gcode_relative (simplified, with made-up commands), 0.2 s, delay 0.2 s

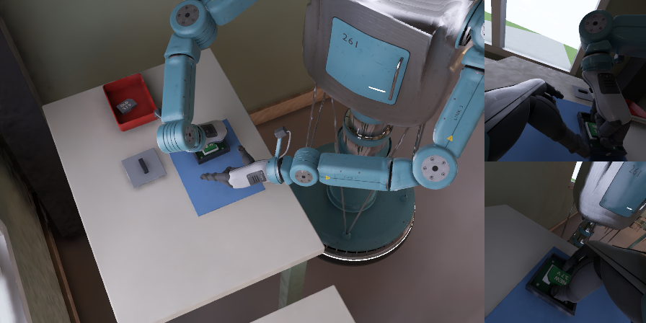R 429 -258 23, -11 -28 -95, -89 45 -3, 23, tips 15 20 124, 15 71 125, 7 45 62. L 471 -177 49, -20 -86 -47, -98 22 3, 72, tips 16 12 123, 16 -106 124, 6 -44 74. Base. Camera 1101 369 1340, -43 -33 -84, -58 81 -2

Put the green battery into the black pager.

T1 G91 G1 X0.5 Y-1.2 Z21.6 A-0.3 B0.5 C-1.5 S16.8
T1 M100 (thumb) -0.2 6.0 0.0
T1 M100 (index) 0.2 -4.6 0.5
T1 M100 (middle) -1.0 -1.0 12.1
